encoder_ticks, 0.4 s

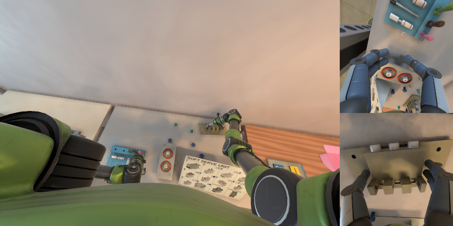R joints 18 27 43 35 -90 58, 563 -313 33, 0 0 -100, 14 -99 0, 119, tips 0 -69 146, 12 68 147, -12 67 147. L joints -89 -56 140 -38 -98 -72, 149 196 187, 0 0 -100, 94 33 0, 32, tips 0 25 145, 12 -24 146, -12 -24 147. Torso joints 788. Base. Camera 100 12 972, 50 8 -86, 16 -99 0
2256,2361,2535,2448,1023,2703,119,0,-69,146,12,68,147,-12,67,147,1034,1415,3643,1618,938,1228,32,0,25,145,12,-24,146,-12,-24,147,788,0,0,2048

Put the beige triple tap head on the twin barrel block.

2256,2360,2534,2448,1023,2703,86,0,-52,146,12,51,147,-12,54,147,1033,1415,3643,1618,938,1229,32,0,24,145,12,-24,146,-12,-24,147,788,0,0,2048
